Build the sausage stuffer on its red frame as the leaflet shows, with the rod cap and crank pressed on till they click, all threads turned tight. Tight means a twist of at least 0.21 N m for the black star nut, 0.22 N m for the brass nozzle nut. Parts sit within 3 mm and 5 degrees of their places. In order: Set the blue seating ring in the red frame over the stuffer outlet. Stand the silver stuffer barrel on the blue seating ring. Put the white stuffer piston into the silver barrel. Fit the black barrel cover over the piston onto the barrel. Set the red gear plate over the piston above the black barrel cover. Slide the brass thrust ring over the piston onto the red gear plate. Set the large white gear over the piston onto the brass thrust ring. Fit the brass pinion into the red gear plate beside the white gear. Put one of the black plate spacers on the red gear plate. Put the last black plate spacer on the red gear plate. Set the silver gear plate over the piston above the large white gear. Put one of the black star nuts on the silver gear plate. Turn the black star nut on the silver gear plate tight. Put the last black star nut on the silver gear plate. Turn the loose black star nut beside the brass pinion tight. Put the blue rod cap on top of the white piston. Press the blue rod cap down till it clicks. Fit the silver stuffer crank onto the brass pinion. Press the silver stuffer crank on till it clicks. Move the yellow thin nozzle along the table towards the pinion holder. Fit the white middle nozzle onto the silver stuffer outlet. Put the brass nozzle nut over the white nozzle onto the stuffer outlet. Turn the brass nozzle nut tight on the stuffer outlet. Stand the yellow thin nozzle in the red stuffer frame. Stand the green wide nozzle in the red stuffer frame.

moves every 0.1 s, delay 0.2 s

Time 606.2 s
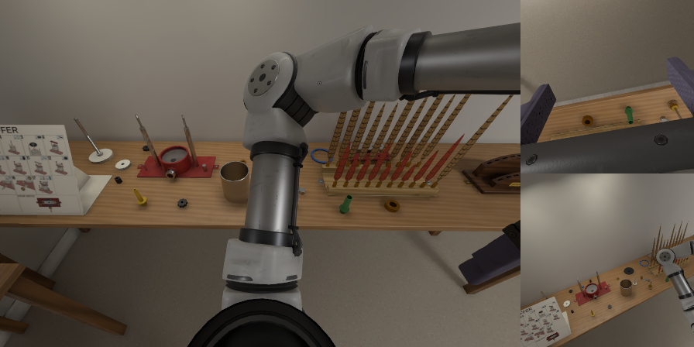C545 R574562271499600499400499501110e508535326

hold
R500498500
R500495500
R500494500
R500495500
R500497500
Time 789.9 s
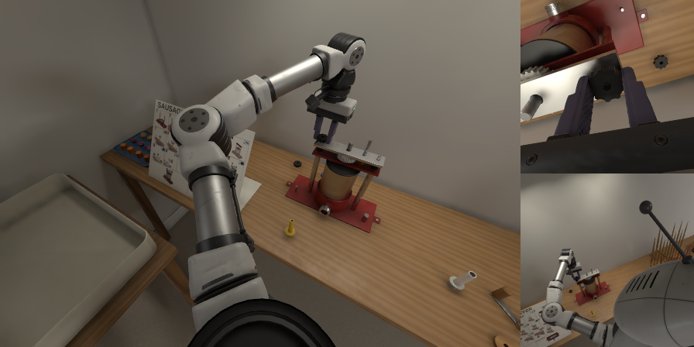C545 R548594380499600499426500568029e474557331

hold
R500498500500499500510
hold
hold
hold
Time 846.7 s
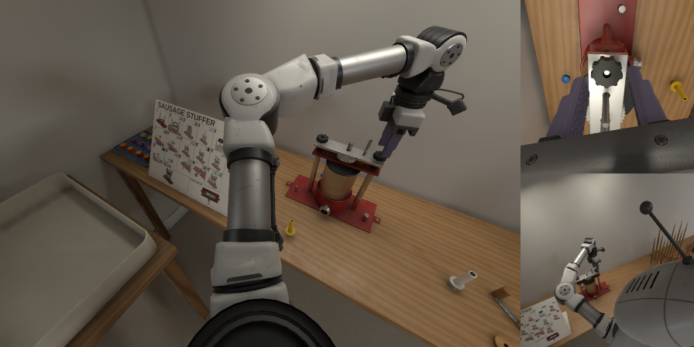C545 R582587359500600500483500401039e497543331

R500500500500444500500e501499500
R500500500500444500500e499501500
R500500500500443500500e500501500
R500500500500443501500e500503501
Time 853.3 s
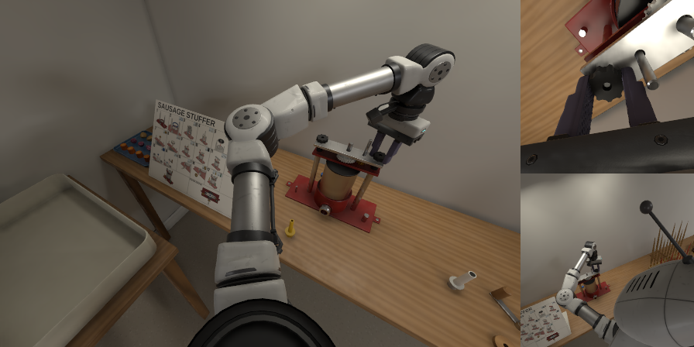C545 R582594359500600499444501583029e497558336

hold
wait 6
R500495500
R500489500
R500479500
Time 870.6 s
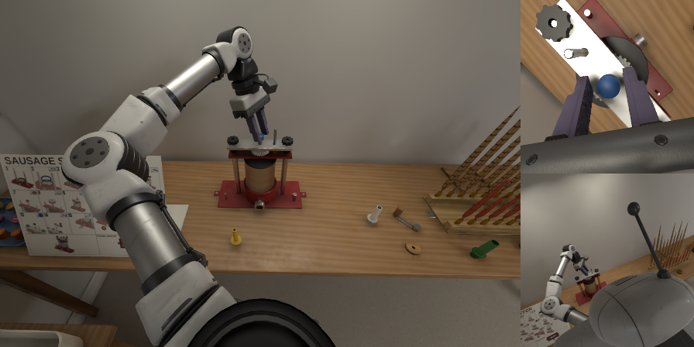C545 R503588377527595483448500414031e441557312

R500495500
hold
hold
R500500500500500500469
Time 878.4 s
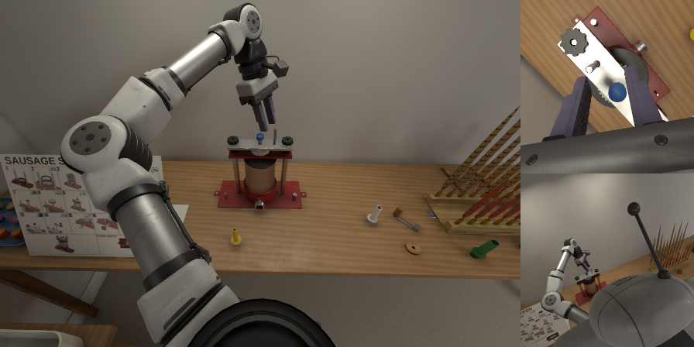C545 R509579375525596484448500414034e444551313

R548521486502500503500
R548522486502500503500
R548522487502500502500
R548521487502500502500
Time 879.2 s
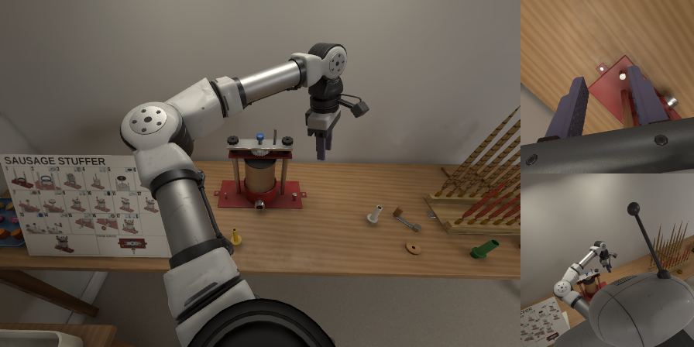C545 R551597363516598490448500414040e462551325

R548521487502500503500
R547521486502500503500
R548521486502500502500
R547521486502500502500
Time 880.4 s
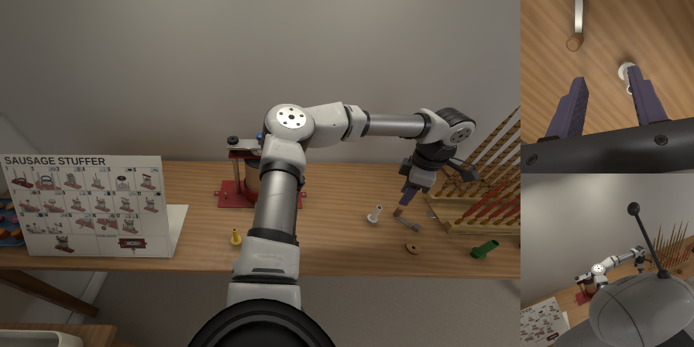C545 R611624346503600498448500414040e519559334

R534528490501500502500
R524529493501500501500
R514529496
R508526498501500500500
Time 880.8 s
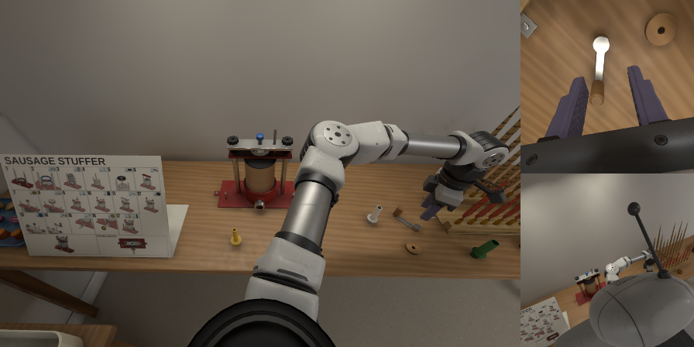C545 R624634341500600499448499414040e533564331

R504519499
R502511500
R500505500
hold
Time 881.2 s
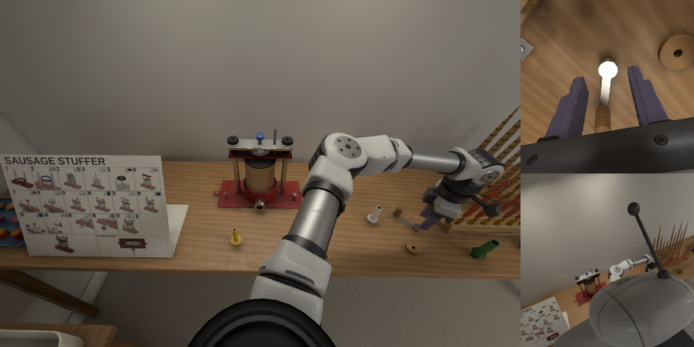C545 R628643341500600500448500414040e538570329

hold
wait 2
R499505501
R498511501
R498516501
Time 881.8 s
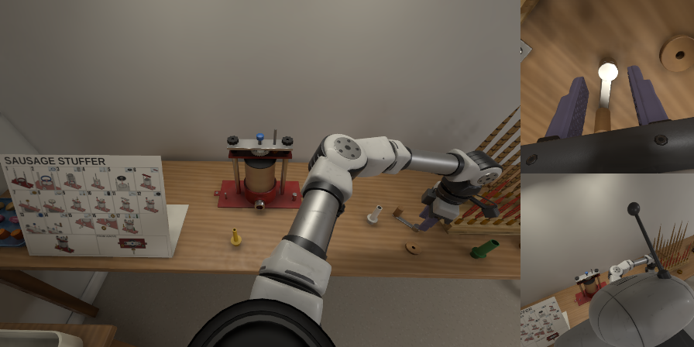C545 R628644340500600500448500414040e538571330

R499517500
R500514500
R500509500
R500505500
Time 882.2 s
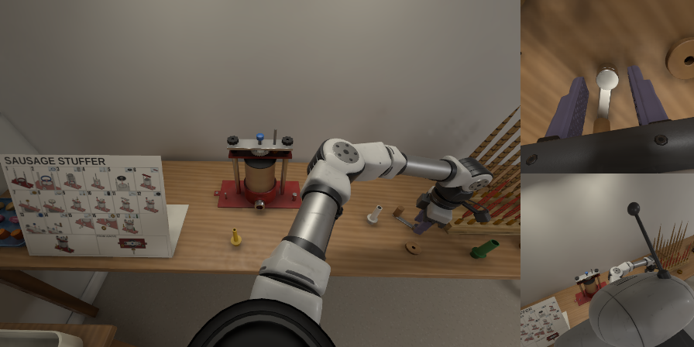C545 R627651341500600500448500414040e538574330

hold
hold
R500500500500500500460
hold
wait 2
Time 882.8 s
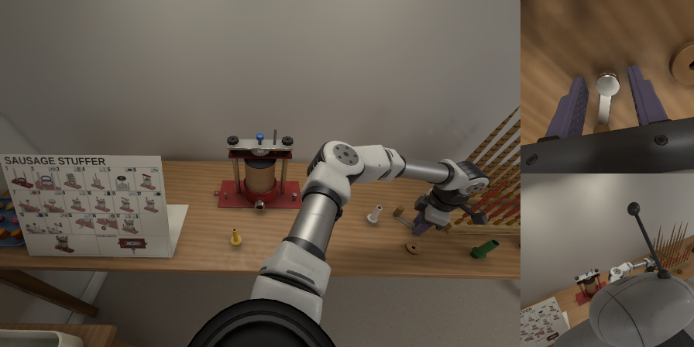C545 R627652341500600500448500414040e539575330

hold
hold
hold
hold
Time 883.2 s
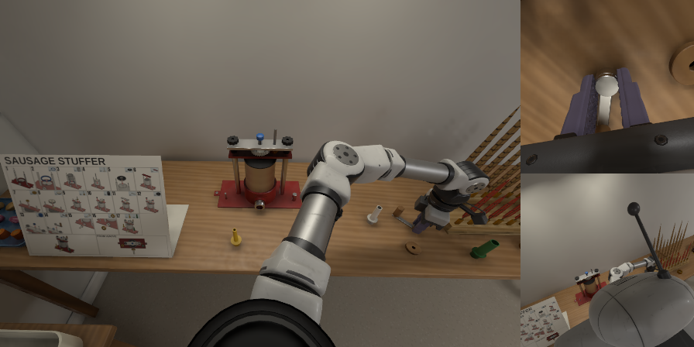C545 R627652341500600500448500414020e539575330

R500493500
R499485500
R497472501500497500500
R494463502500494500500
R489463504500489500500
R484471505500484500500e484479504
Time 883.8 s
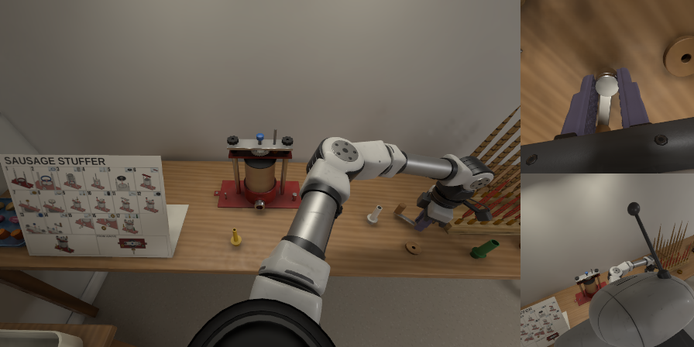C545 R626644341500600500451500413020e536569330

R482479506500481500500e482482504
R481485505500480500500e482485504
R481488505499480500500e482489504
R481488506500481500500e482488503
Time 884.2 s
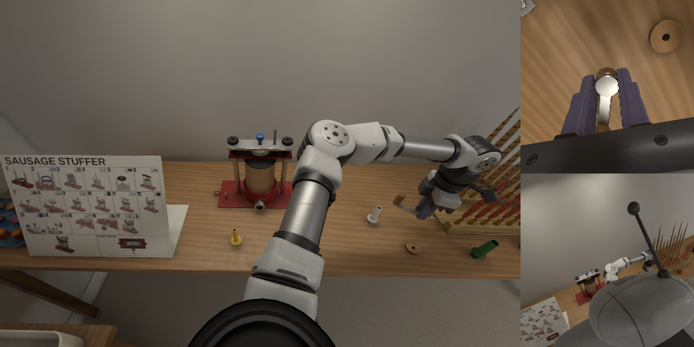C545 R620633343500600501472501404020e529562332

R481489506500481500500
R481489505500480501500
R481489506500480501500
R481489506500481500500
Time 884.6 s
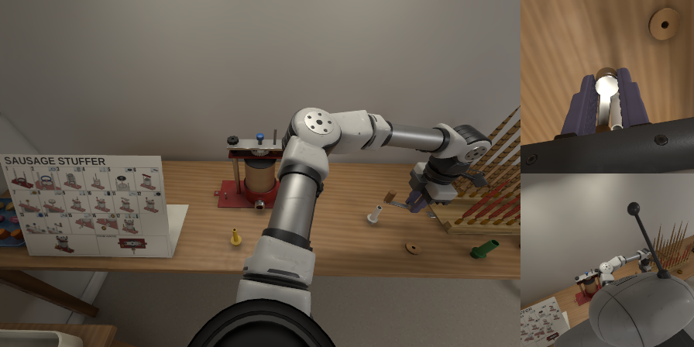C545 R612628345501600500500500400020e521557333

R481488506500481500500
R480488506500480500500
R481489506500480500500
R481489505499481500500
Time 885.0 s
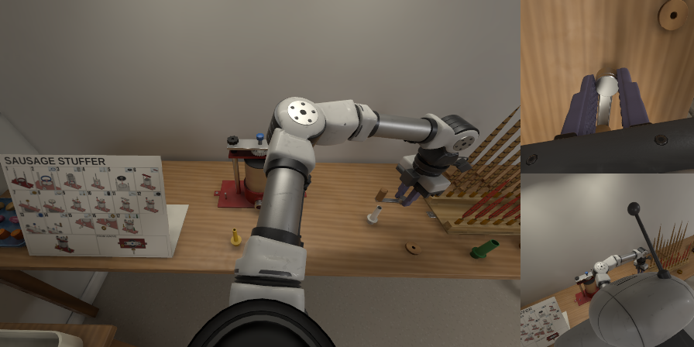C545 R604623348500600500529500404020e513552333

R481489506499481500500
R481488506500481500500e481499501
R481488506500480500500e481500501
R481489506500480501500e482496499
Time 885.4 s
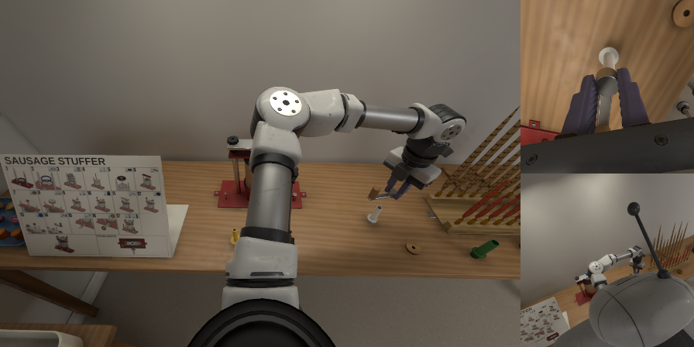C545 R596619350501600500555500416020e505549333

R481489506500481501500e480501500
R481489505500481500500e481504501
R480489506500480500500e481499499
R481488506500480500500e482500499
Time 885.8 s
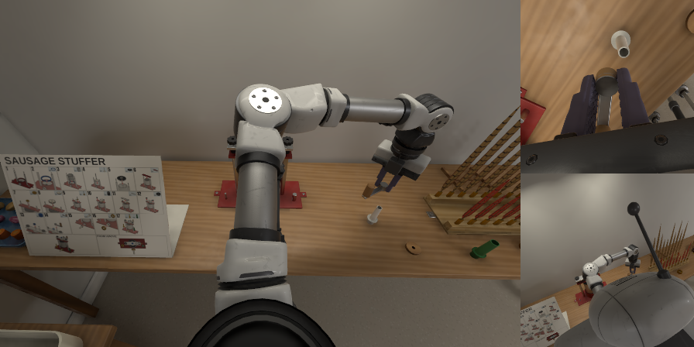C545 R588614353500600500576500435020e497549333

R481488506500481500500e482504500
R481489506499481500500
R480489506499480500500
R481489505500480500500
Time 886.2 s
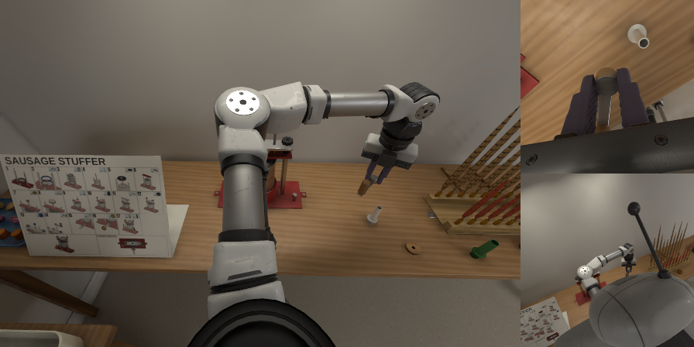C545 R581610355501600500590499456020e492550333

R481489505500481500500e484502498
R481489506500481500500e484506499
R480489507500480500500e485501497
R481488506500480501500
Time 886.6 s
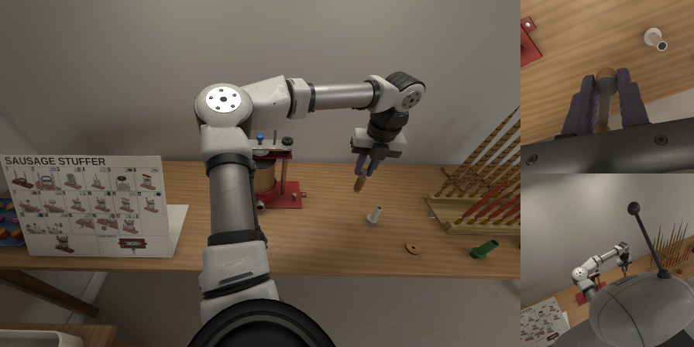C545 R572605358501600500599499487020e483549331

R481488505499481501500
R481489505500481500500
R481489506500480500500e484502496
R481488506500480500500e485507498
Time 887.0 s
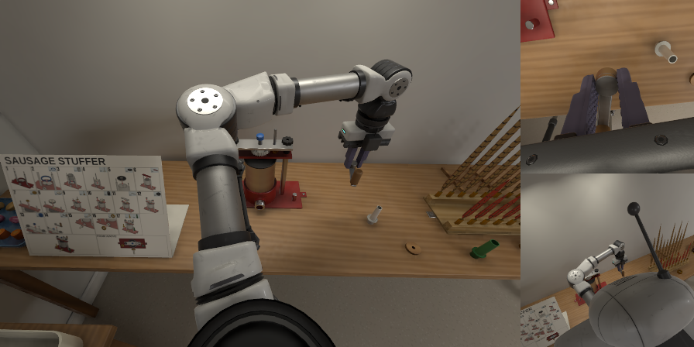C545 R564600360500600500599500515020e477545328

R481489506499480500500
R480489506500481500500
R481489505500481500500
R481489506500481500500
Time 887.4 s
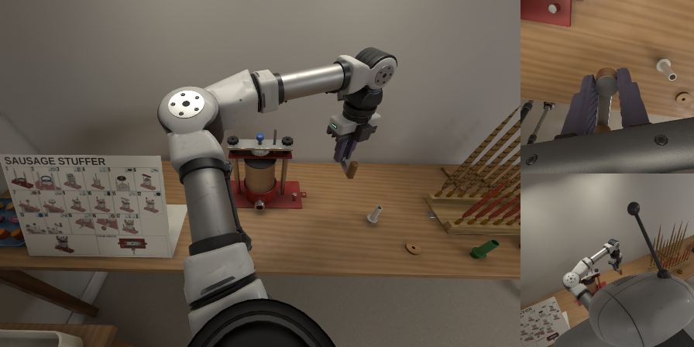C545 R557596362501600500592499540020e472547327

R481489506499480500500
R481489506499480500500
R481488506500480500500e487503495
R481488505500481500500e488507497
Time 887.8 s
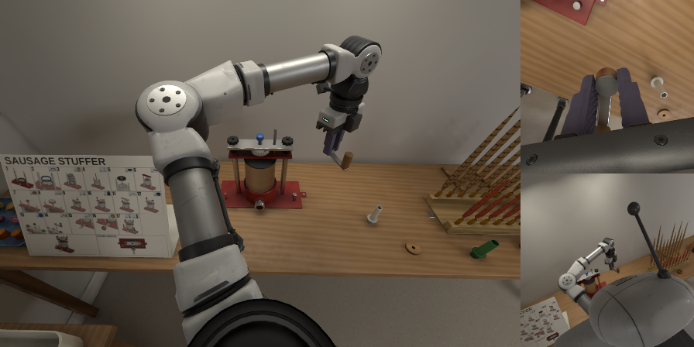C545 R548591365501600500574499567020e466542322

R480489506500481500500e489501495
R481489506500481500500
R481489505500480500500
R481489505499480500500
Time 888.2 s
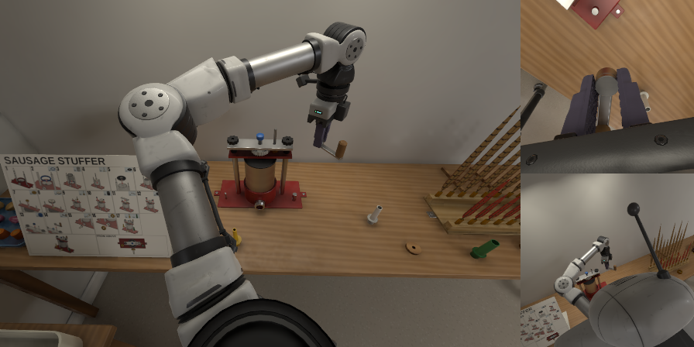C545 R539586367501600500553499585020e461542320

R480489506499480500500
R481489506500481500500
R481489506500481500500
R481489505500481500500
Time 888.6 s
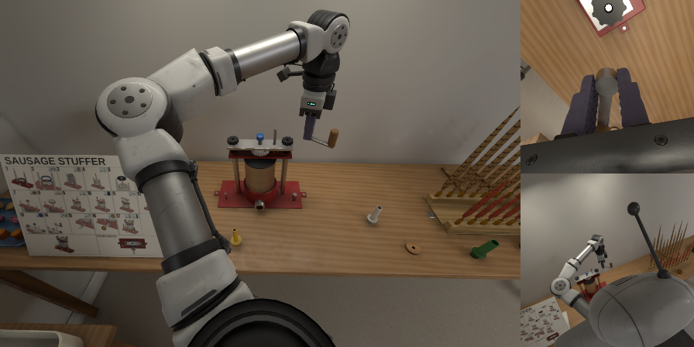C545 R531581370501600500526500597020e458538316

R481489506499480500500
R481488506499480500500
R481489505500481500500
R482490505500482500500
